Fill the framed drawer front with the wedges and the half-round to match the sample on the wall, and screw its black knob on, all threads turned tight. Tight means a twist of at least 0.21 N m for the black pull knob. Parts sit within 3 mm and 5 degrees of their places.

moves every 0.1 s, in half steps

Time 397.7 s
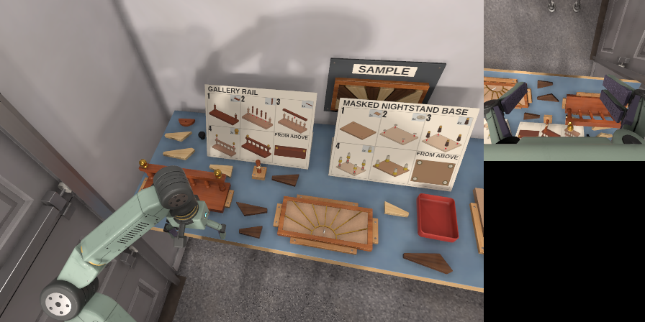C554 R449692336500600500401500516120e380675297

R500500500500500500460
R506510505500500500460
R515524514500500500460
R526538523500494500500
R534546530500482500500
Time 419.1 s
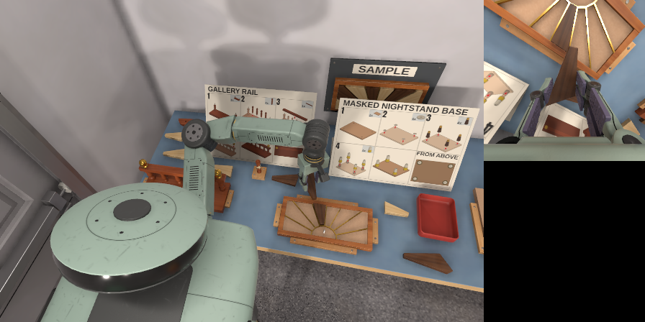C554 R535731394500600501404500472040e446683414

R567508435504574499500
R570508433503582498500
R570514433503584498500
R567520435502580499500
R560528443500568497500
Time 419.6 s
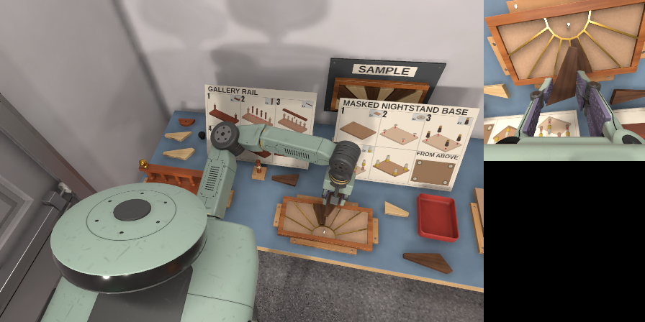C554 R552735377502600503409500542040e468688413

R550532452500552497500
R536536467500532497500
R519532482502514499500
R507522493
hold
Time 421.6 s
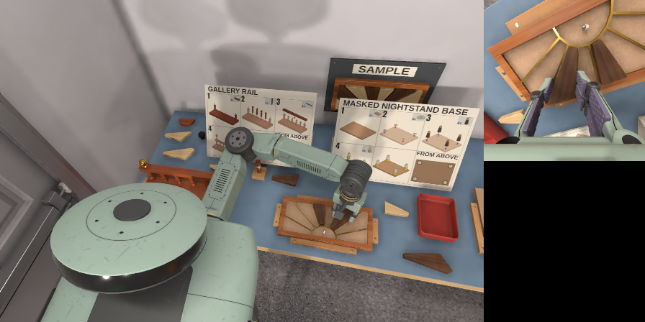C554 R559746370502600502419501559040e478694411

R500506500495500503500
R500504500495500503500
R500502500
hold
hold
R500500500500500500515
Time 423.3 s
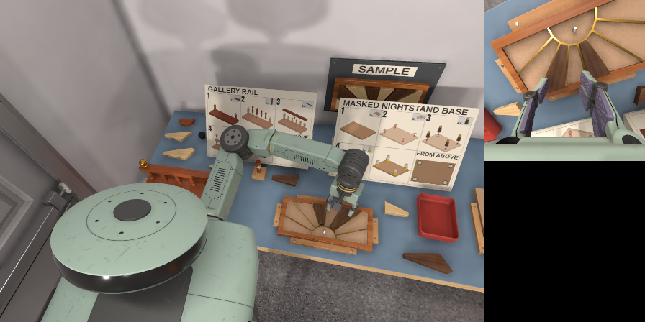C554 R555739374500600499415501552055e474692412

R441476559500436500500
R438484561500424500500
R437490563501418502500
R438496561500414503500
R440500560498414501500
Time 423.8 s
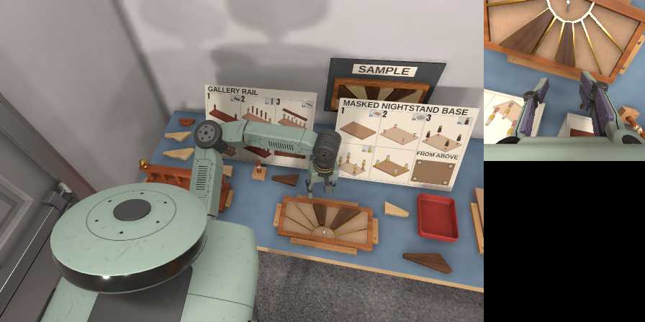C554 R539735390500600500401500487055e453686415

R440502560500412500500
R440502560500414500500
R438506561500416500500
R436510565498420501500
R439516563500430503500
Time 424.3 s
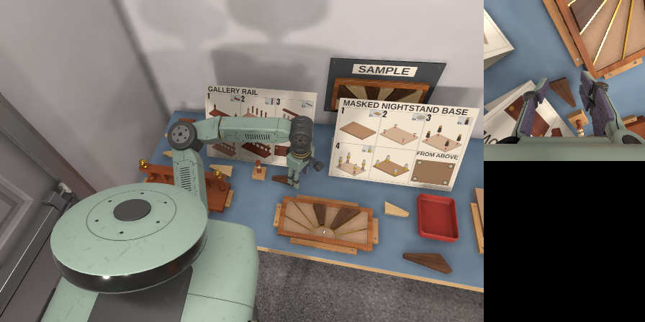C554 R523736406501600500436500423055e433683413

R448522554501444502500
R462528537501466502500
R478530521500484500500
R491520509
hold
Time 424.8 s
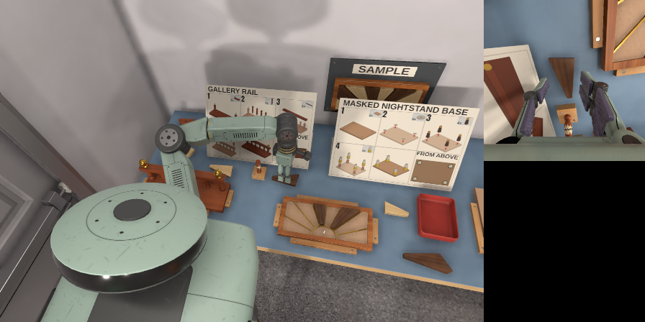C554 R515742414500600500461500408055e424684412

hold
R500500500
R500504500
R500518500
R500534500
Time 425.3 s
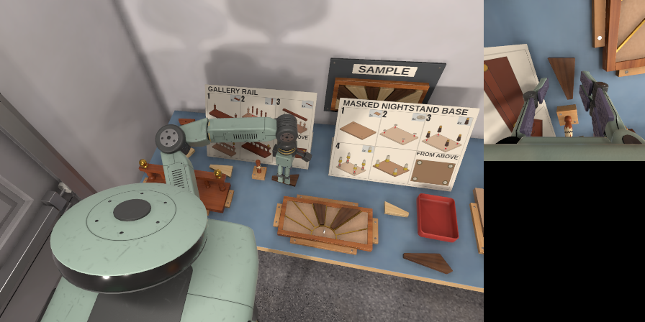C554 R515745414500600500461500408055e424684412

R503542500
R503538500
R500522500
hold
hold
hold
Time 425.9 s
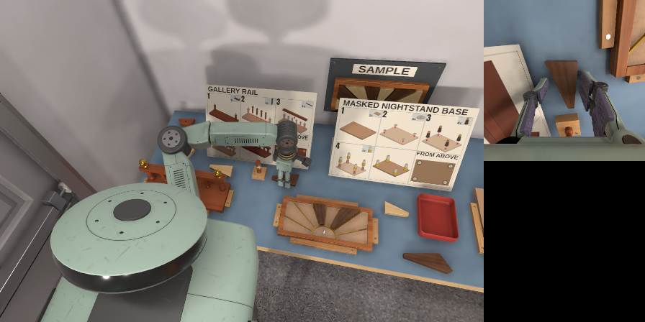C554 R515751414500600500461500408055e424688413

R500500500500500500460
R500500500500500500460
R500500500500500500460
R500500500500500500460
R500500500500500500460
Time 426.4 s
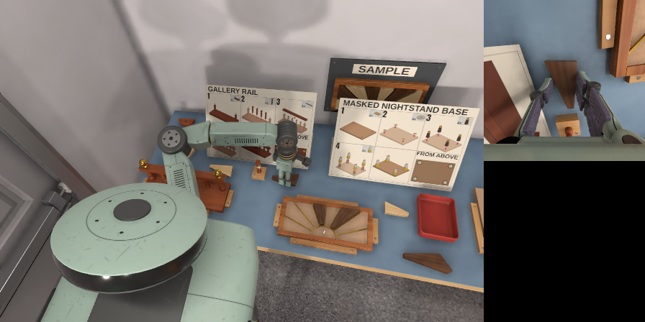C554 R515751414500600500461500408040e424688413

R500500500500500500490
R500500500500500500490
R500500500500500500490
hold
hold
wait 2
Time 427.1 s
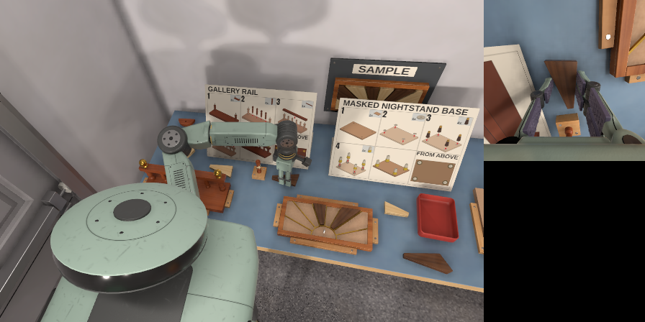C554 R515751414500600500461500408039e424688413

R502480499
R505456494
R518432477500498500500
R533424460500496500500e537486503
R553432437500496500500e557492508
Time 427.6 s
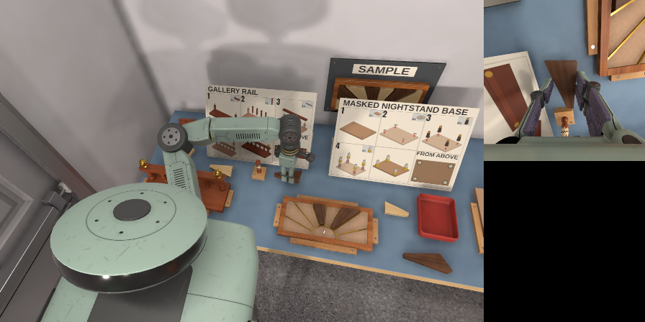C554 R518739410501600500462500408039e428683412

R566450421499494498500
R576468407499492498500e589494508
R576482404500492497500e592506508
R577496405498492497500
R581500403498492497500e597494492
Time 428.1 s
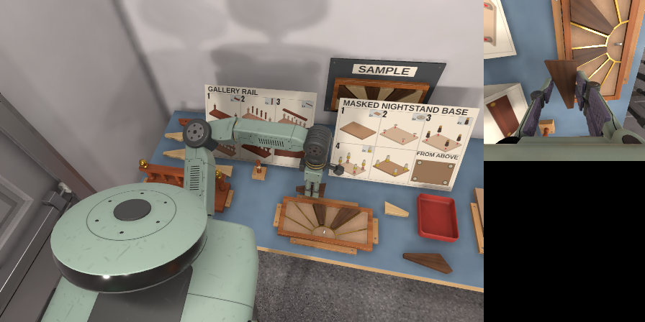C554 R537731387502600500468500405039e450682413

R577500405499490496500e603514493
R577502405499492496500e603514486
R577508405499492496500e602502474
R576514407500492497500
R568528417500494497500
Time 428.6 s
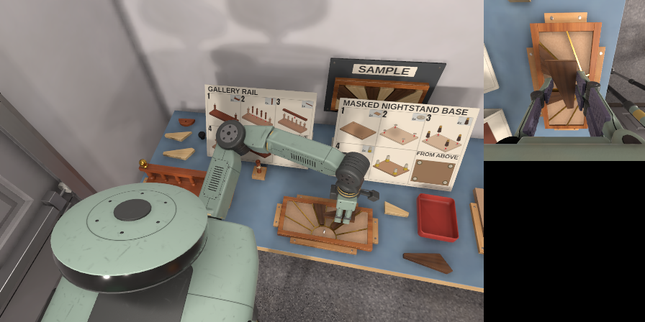C554 R557733363504600500475501403039e476682408

R559540431499496496500
R537544456
R516538478499498498500
R505524494
hold
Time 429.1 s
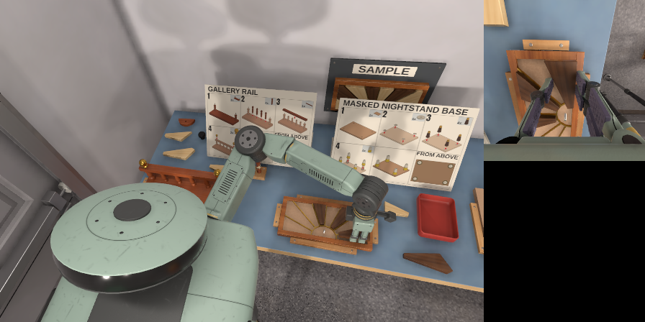C554 R566742352505600500478501402039e488685403

R500502500
hold
hold
hold
R500502500
R498506501
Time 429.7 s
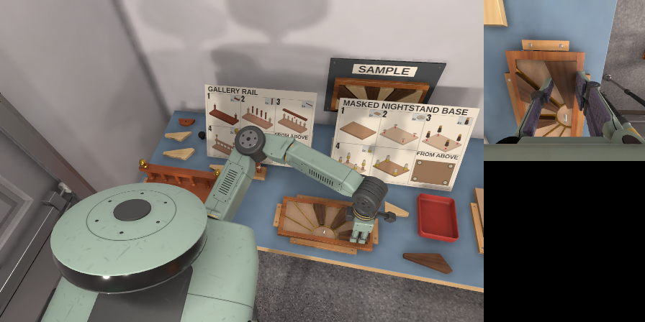C554 R566742352505600500478501402039e488685404

R498510501
R498510501
R500510500
R500510500
R497508500
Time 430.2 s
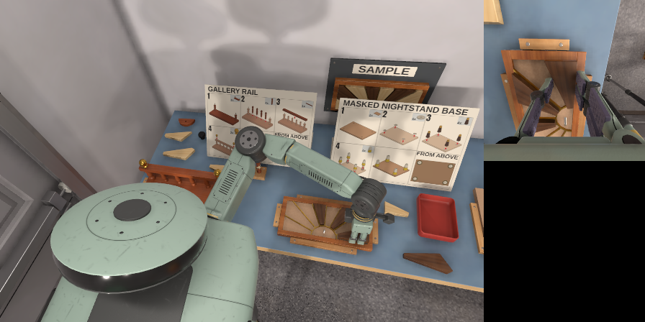C554 R565745352505600500478501402039e488686404

R496506501
R496504501500500503500
R497504500499500506500
R500506500500500507500
R502506499500500507500
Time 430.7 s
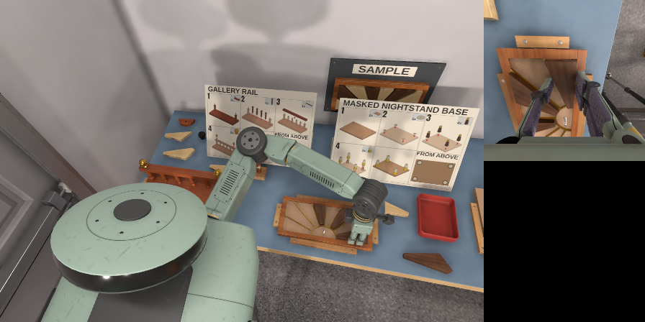C554 R565746352502600500478500403039e489687404

hold
R500502500
hold
hold
R500500500500500500514
hold
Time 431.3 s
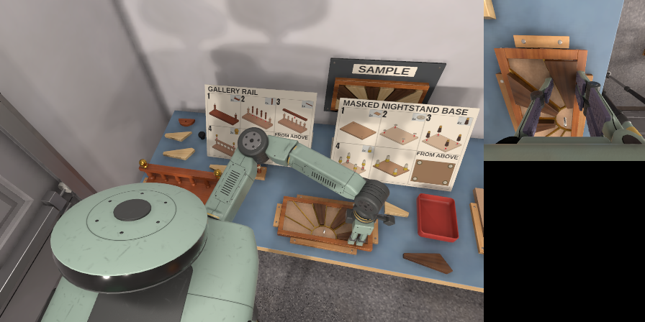C554 R565747352501600500478500402041e490687403

hold
hold
hold
hold
R504488499
R512468496
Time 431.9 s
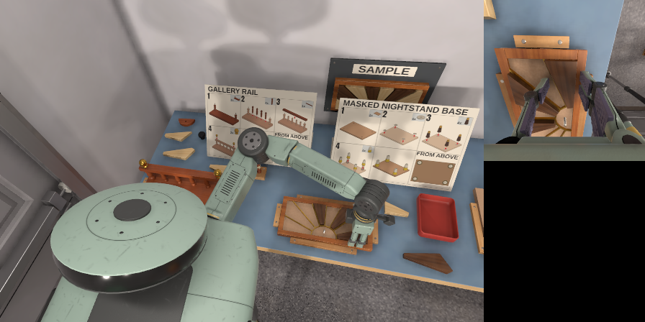C554 R565746352501600500478500402053e490687403

R537452486500504500500
R571448472500508500500
R601460460501512502500
R618476452501516502500
R626490449502518499500
